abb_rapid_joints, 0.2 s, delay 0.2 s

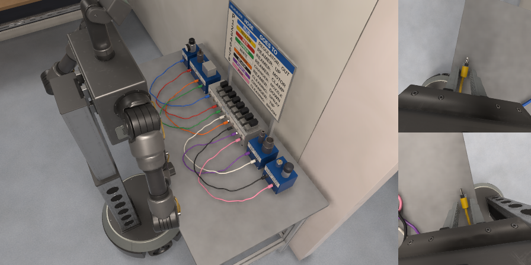R joints -8 36 -70 122 -1 -99 165, 120 -221 21, 0 -26 -97, -100 1 0, 25. L joints -46 15 15 118 -4 -73 94, 119 470 20, 1 33 -94, 100 0 1, 25. Torso joints 936. Base. Camera -51 -907 1437, 26 51 -82, 89 -45 0
T_ROB_R: MoveAbsJ [-8.1,36.4,-70.3,121.7,-0.9,-99.2,165.3], vmax, fine, tool0;
T_ROB_R: g_MoveTo 25.5;
T_ROB_L: MoveAbsJ [-46.0,14.6,14.8,118.0,-3.9,-73.4,94.1], vmax, fine, tool0;
T_ROB_L: g_MoveTo 25.5;
Set_torso [936.0];
Set_base [0.0,0.0,0.0];

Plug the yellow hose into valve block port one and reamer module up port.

T_ROB_R: MoveAbsJ [-7.9,36.3,-70.4,120.4,-1.0,-98.0,165.4], vmax, fine, tool0;
T_ROB_L: MoveAbsJ [-45.8,15.5,13.1,116.8,-2.2,-72.6,94.1], vmax, fine, tool0;
Set_base [-0.1,0.0,0.0];
